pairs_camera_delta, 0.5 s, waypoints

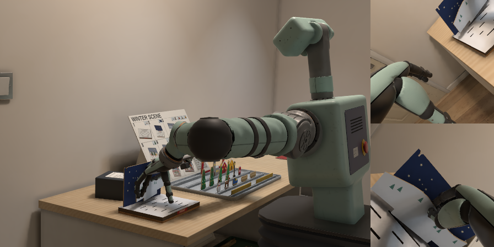R -102 193 1737, -36 89 27, -84 -44 32, 0, tips 16 51 96, 18 61 106, 4 63 105. L -82 200 1429, -3 99 12, 86 9 -50, 81, tips 13 10 103, 18 -89 104, 3 -90 105. Base. Camera 508, 4 -99 -13

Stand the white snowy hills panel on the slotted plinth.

R: position x=-5 y=+7 z=+1 rotation rx=-0.4 ry=-0.2 rz=+0.3 thumb thumb_x=+0 thumb_y=+2 thumb_z=-1 index index_x=+0 index_y=-3 index_z=-1 middle middle_x=+0 middle_y=-1 middle_z=+0 | L: position x=+0 y=+0 z=+0 | base forward=+0 left=+0 turn_left=+0.0
